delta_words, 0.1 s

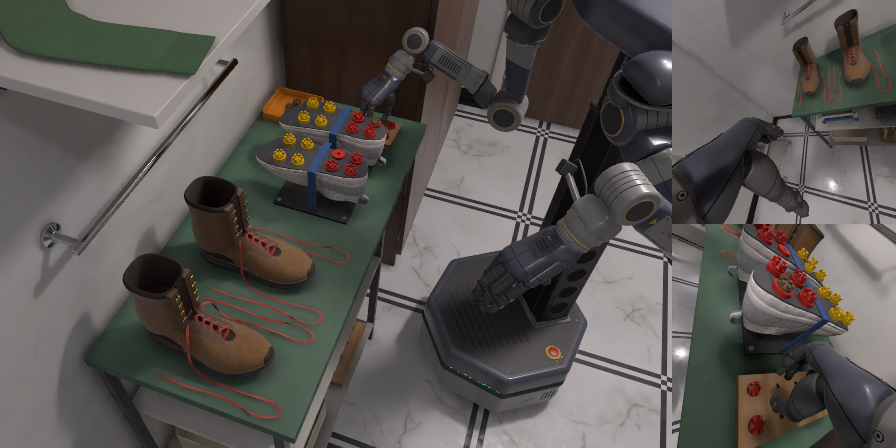R 127 1076 1309, 0 100 1, -85 0 -52, 30, tips 15 24 125, 24 69 125, 6 70 125, -10 40 66, -21 39 60. L 299 810 567, 0 100 0, 97 0 23, 96, tips 15 12 123, 21 -106 124, 4 -106 125, -13 -107 122, -28 -104 102. Base. Camera 1144, 1 76 65, 100 -1 0

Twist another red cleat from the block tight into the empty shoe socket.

R right 22 down 1 near 15 tipnear 1 ccw 4 open 1t500500500i500501500m500500500r500500499l500500500 L right 0 tipaway 0 B500500500
